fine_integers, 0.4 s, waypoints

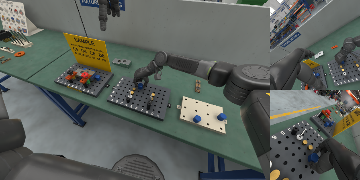R 513 77 50, 0 0 -100, 0 100 0, 14, tips 15 26 124, 15 65 125, 6 45 63, -10 43 56, -22 41 51. L 429 167 429, 0 0 -100, -100 0 0, 96, tips 15 12 123, 21 -106 124, 4 -106 125, -13 -107 122, -28 -104 102. Base. Head 12 50. Camera 75 17 546, 62 13 -77, 20 -98 0
51326,7682,5035,-15,31390,5,1437,1511,2563,12416,1486,6537,12536,643,4462,6255,-1000,4311,5564,-2175,4134,5089,42916,16743,42880,22213,-22189,-36,9600,1507,1198,12309,2108,-10566,12423,399,-10620,12530,-1253,-10689,12155,-2812,-10438,10221,0,0,0,2052,8697

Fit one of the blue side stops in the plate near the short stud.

51340,7677,4621,-13,31373,8,103,1613,3664,12116,1686,5437,12236,634,4390,6346,-1013,4340,5543,-2121,4074,5169,42944,16787,42867,22224,-22203,-3,9600,1507,1198,12309,2108,-10566,12423,399,-10620,12529,-1253,-10689,12155,-2813,-10438,10221,9,6,-5,2032,8687
